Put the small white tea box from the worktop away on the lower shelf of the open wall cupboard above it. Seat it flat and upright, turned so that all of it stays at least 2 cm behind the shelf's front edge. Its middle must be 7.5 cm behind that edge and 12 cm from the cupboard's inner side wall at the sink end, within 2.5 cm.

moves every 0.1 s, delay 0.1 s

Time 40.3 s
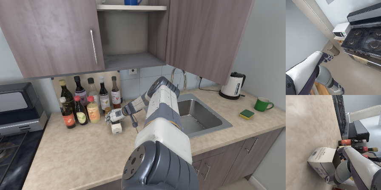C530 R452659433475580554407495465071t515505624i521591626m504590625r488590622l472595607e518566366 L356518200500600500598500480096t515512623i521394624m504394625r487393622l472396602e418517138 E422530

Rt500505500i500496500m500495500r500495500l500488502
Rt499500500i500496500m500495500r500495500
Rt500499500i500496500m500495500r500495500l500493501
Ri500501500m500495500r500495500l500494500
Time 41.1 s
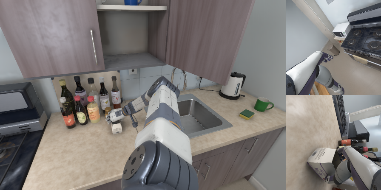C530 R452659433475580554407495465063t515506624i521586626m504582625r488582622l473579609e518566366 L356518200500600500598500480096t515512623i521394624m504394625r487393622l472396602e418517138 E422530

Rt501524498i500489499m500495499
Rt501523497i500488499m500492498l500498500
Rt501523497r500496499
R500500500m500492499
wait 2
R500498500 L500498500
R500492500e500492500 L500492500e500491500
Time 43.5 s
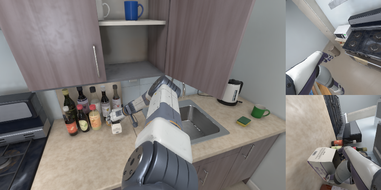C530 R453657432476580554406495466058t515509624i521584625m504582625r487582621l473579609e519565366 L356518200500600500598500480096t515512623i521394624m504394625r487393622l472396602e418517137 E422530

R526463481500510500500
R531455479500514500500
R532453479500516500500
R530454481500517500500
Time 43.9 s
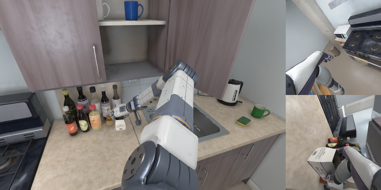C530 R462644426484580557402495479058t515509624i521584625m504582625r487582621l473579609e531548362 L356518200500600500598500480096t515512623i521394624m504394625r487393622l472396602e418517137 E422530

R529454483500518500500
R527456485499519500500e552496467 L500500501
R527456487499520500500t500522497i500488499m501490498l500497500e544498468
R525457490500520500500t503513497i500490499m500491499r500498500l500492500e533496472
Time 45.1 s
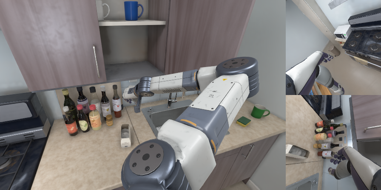C530 R485608416515580557405495532018t515531624i521563625m504564626r488571622l473565609e564540339 L356518200500600500598500480096t515512623i521394624m504394625r487393622l472396602e418517137 E422530

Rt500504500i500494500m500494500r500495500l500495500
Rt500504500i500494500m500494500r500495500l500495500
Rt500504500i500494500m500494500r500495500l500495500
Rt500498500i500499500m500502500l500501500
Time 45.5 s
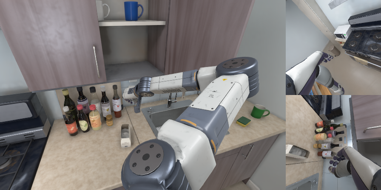C530 R485608416515580558405495532004t515537625i521556626m504556626r488564622l472558609e564540340 L356518200500600500598500480096t515512623i521394624m504394625r487393622l472396602e418517138 E422530

R497507501500499500500t500484500i500518500m500518500r500510500l499516500
R494516502500497500500t500471500i500530500m500525500r500519500l499526501
R489529503499492500500t500463500i500538500m500535500r500528501l500534498
R485539504498488500500t500471499i500529499r500521501l498526496
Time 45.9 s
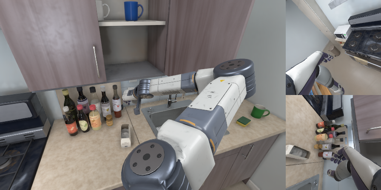C530 R483612416513580558404495529041t515518625i521575626m504574626r488575622l471577611e564542341 L356518200500600500598500480096t515512623i521394624m504394625r487393622l472396602e418517138 E422530

R484543505498486500500t500483499m500519499r500519499l501515495
R485543505498485501500l501506497
R486543505498484501500
R487544504498484501500
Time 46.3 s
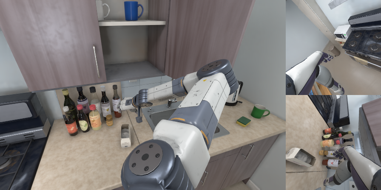C530 R476630418501582557401495509087t515495624i521598625m504597625r487598622l473595607e556544348 L356518200500600500598500480096t515512623i521394624m504394625r487393622l472396602e418517137 E422530

R488545504499485500500
R489546503499486500500
R491540503499490500500
R494533502499494500500
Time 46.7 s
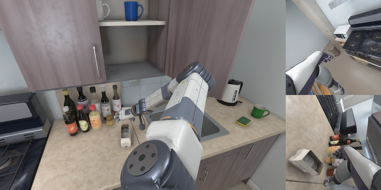C530 R471648420489583554401495489088t515495624i521598625m504598625r487599621l473595607e543549358 L356518200500600500598500480096t515512623i521394624m504394625r487393622l472396602e418517138 E422530

R495524502
R497517500
R498510500
hold
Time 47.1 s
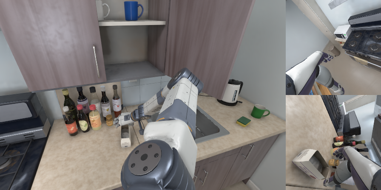C530 R469657420487584553401494485088t515495624i521598625m504598625r487599621l473595607e536556361 L356518200500600500598500480096t515512623i521394624m504394625r487393622l472396602e418517137 E422530

hold
hold
R500508500
R500519500
R499529500
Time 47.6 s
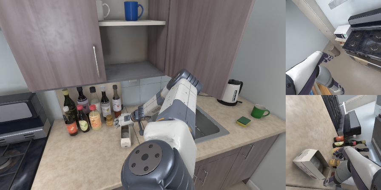C530 R469659420488584553401495486088t515495624i521598625m504598625r487599621l473595607e535557362 L356518200500600500598500480096t515512623i521394624m504394625r487393622l472396602e418517138 E422530

R500533501500500501500
R500531501
R500525501
R500518500
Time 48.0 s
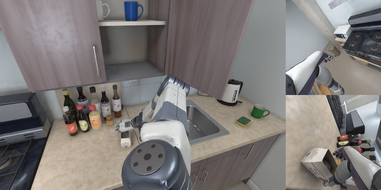C530 R469670420487584553401493485088t515495624i521598625m504598625r487599621l473595607e525563365 L356518200500600500598500480096t515512623i521394624m504394625r487393622l472396602e418517138 E422530

R501513499
R501507499
hold
hold
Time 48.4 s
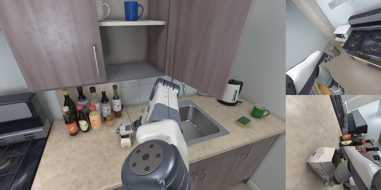C530 R469677420487584553401494485088t515495624i521598625m504598625r487599621l473595607e519566366 L356518200500600500598500480096t515512623i521394624m504394625r487393622l472396602e418517138 E422530

Rt500506500i500495500m500495500r500494500l500494502
hold
Ri500495500m500495500r500494500l499494502
Rt500505500i500495500m500495500r500494500l499497500
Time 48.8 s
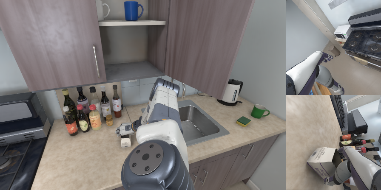C530 R469677420487584553401494485078t515500624i521593625m504594625r488593621l474587610e519566366 L356518200500600500598500480096t515512623i521394624m504394625r487393622l472396602e418517138 E422530

Rt500505500i500495500m500495500r500494500l499500499
Rt500505500i500495500m500495500r500494500l499502499
Rt500505500i500495500m500495500r500494500l499503498
Rt500501500i500495500m500495500r500495500l499503498
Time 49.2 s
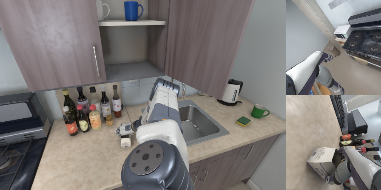C530 R469677420487584553401494486069t515505624i521588625m504589625r488587621l474583611e519566366 L356518200500600500598500480096t515512623i521394624m504394625r487393622l472396602e418517138 E422530

Rt500499500i500495500m500495500r500495500l499505498
Ri500499500m500495500r500495500l499508498
Ri500501500m500495500r500495500
Rm500495500r500500501
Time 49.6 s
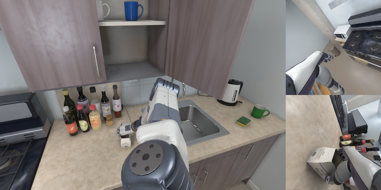C530 R469677420487584553401494485064t515504624i521584625m504582625r488581621l473586610e519566366 L356518200500600500598500480096t515512623i521394624m504394625r487393622l472396602e418517138 E422530

Rt500501500i500501500m500495500r500501500
Rt500507500i500497500m499500500r500499500
Rt500516500i500492500m500498499
Rt501524499i500488500m500496499r500497500l500499500
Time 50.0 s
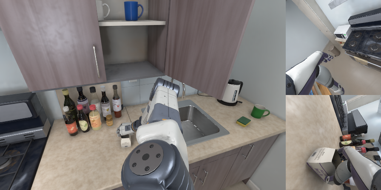C530 R469677420487584553401494485063t515505624i521584625m504581626r487581622l473590609e519566366 L356518200500600500598500480096t515512623i521394624m504394625r487393622l472396602e418517138 E422530

Rt501523498i500489499m500493498
R500495500t501523498i499488499m500492499r500496500
R499488500l500498500
R500479500t500522498
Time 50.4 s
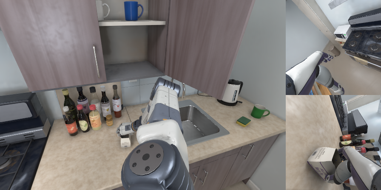C530 R469676420487584553401494485059t516508625i521583626m504580625r487580622l473589609e520566366 L356518200500600500598500480096t515512623i521394624m504394625r487393622l472396602e418517137 E422530

R500473499i500488499r500496499
R501467500t499522498l500498500e525482493 Le500500500
R500466500
R500471500
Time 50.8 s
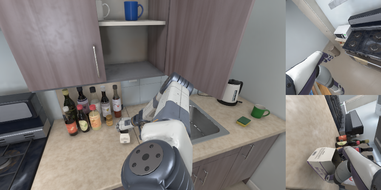C530 R469665420487584553401494486059t516507625i521582626m504580625r487580621l473586609e529561364 L356518200500600500598500480096t515512623i521394624m504394625r487393622l472396602e418517138 E422530

R499477500
R500488500t498523498l500499500
R500495500
hold
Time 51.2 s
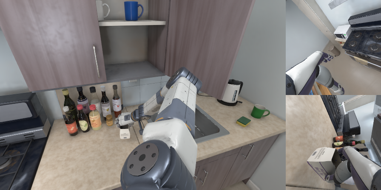C530 R469657420487584553401494486059t516507625i521582626m504580625r487580621l473585609e535555362 L356518200500600500598500480096t515512623i521394624m504394625r487393622l472396602e418517138 E422530

hold
Rl500499500
R502494499500501500500
R507485498500503500500
R513471497500506500500
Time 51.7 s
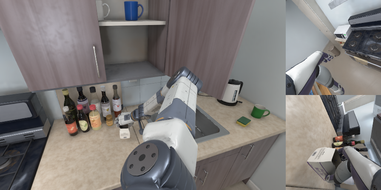C530 R469657420487584553401494486059t515507625i521582626m504580625r487580621l473584609e535555361 L356518200500600500598500480096t515512623i521394624m504394625r487393622l472396602e418517137 E422530

R518458495500509500500l499499500
R521450495500512500500
R522447495500515500500
R521448496500516500500l500499500
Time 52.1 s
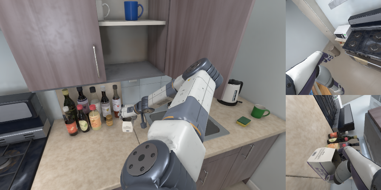C530 R477639419495584555400494500059t515507625i521582626m504580625r487580621l472582609e547546355 L356518200500600500598500480096t515512623i521394624m504394625r487393622l472396602e418517137 E422530

R520448498500518500500
R520449499500518500500
R519450500500519500500
R519450501500519500500l500498500
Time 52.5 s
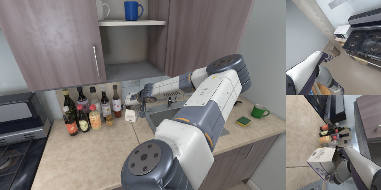C530 R486618418509584554403494525059t515507625i521582626m504580625r487580621l472582609e560539343 L356518200500600500598500480096t515512623i521394624m504394625r487393622l472396602e418517138 E422530

R517451502500519500500
R517452503500519500500
R516452504500519500500
R516453507500519500500t498523498m501493499r501497500l500498500
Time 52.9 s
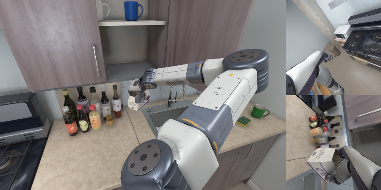C530 R494598419523584550414494550059t515507625i521582626m504580625r487580621l472580609e565534336 L356518200500600500598500480096t515512623i521394624m504394625r487393622l472396602e418517138 E422530

R515453510500519499500e496485496
R515452515500519499500
R512453521500518500500
R509457532501518500500
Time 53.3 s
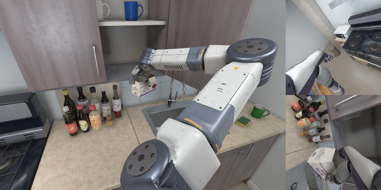C530 R500579423536584542430494571059t514507625i521582626m504580626r488581622l472578609e564528334 L356518200500600500598500480096t515512623i521394624m504394625r487393622l472396602e418517138 E422530

R505465542501518499500
R500475550500517499500
R495485555500515500500
R490494557501513500500t500523497l500499500
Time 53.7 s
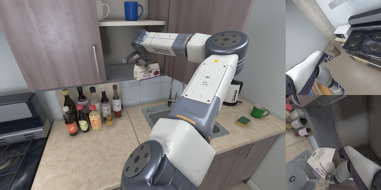C530 R503565440545584531450495586059t514507625i521582626m504580626r488581622l472578609e553525343 L356518200500600500598500480096t515512623i521394624m504394625r487393622l472396602e418517138 E422530

R488500558501511499500
R489504552501507499500
R491506543
R493505534502501499500t501522498r500496500
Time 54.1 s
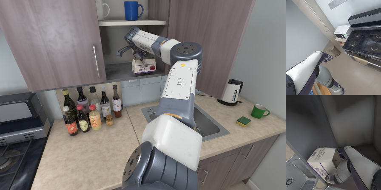C530 R499566461549584524462495592059t514507624i521582626m504580626r488581622l472577609e533533358 L356518200500600500598500480096t515512623i521394624m504394625r487393622l472396602e418517137 E422530

R496504526
R498505519
R498506512
R498509506
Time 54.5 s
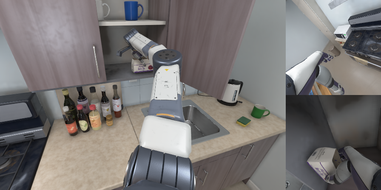C530 R497568471549583525463494593059t515507624i521582626m504580626r488580622l472577609e519540363 L356518200500600500598500480096t515512623i521394624m504394625r487393622l472396602e418517137 E422530

R499509503
R499507501
R500504500
hold
